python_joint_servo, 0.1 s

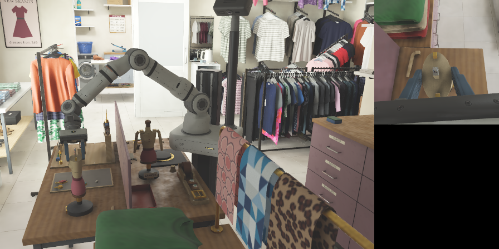R joints 42 49 81 48 56 66, 638 -330 247, 46 41 -79, 67 -74 1, 51. Torso joints 608. Base. Camera 1666 557 786, -90 -34 -29, -36 93 2
arm.servo_j([0.727, 0.855, 1.414, 0.837, 0.974, 1.155])
arm.gripper.move(0.051)
torso.move(0.608)
base.move(0.000, 0.000, 0.000)

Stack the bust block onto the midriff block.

arm.servo_j([0.726, 0.860, 1.411, 0.834, 0.976, 1.157])
arm.gripper.move(0.041)
